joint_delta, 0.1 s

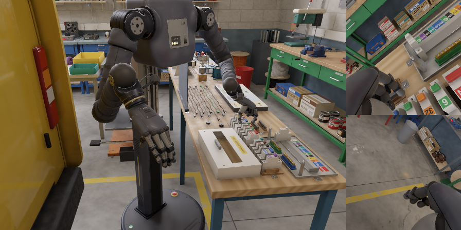R joints 1 26 32 120 38 -95 -12, 428 -436 283, 0 0 -100, 100 0 0, 96, tips 15 -12 123, 21 106 124, 4 106 125, -13 107 122, -28 104 102. L joints -2 47 -47 121 -7 -92 104, 344 286 94, 0 0 -100, -66 -75 0, 37, tips 15 -11 125, 15 -82 126, 7 -43 74, -10 -40 66, -22 -39 60. Torso joints 930. Base. Camera 870 -843 664, -62 67 -41, 73 68 0

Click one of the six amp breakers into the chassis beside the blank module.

R500500500500500500500500t500500500 L494487493466484528508487t500491500i500509500m500500500r500500499l501500500
